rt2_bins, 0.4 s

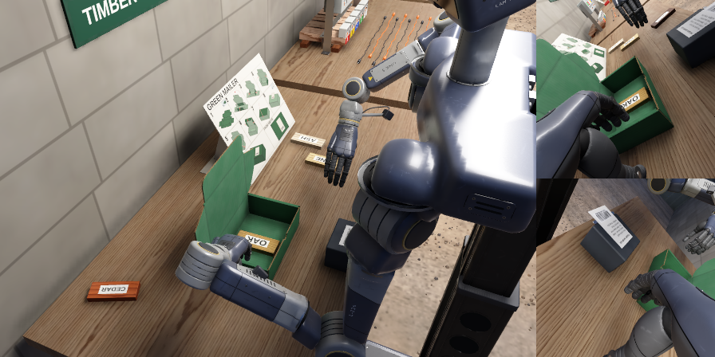R 283 -278 969, 9 3 -100, -17 99 1, 88, tips 15 -5 124, 21 98 125, 4 98 126, -13 99 122, -28 99 105. L 385 178 977, 3 -17 -98, -15 97 -17, 63, tips 15 -8 124, 21 -85 125, 4 -86 125, -13 -86 122, -28 -88 110. Base. Camera 50 733 1767, 33 -70 -63, -91 -42 -1

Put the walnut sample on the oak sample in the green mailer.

0 88 54 126 127 128 136 19 128 128 128 128 128 128 128 128 128 128 128 128 128 128 128 128 128 128 128 128 128 88 128 128 128 128 128 128 128 128 128 128 128 128 128 128 128 128 128 128
